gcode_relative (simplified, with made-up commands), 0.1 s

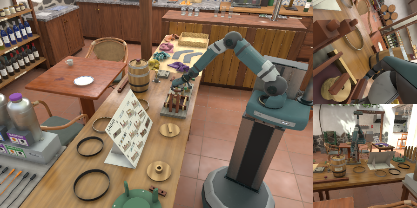R -31 -635 136, -34 -12 -93, 31 -95 1, 32, tips 15 14 124, 15 77 125, 7 44 63. Base. Camera 1312 29 1049, -69 -44 -57, -54 84 0

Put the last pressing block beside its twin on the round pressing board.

G91 G1 X0.1 Y0.0 Z-1.1 A0.0 B0.0 C0.0 S16.8
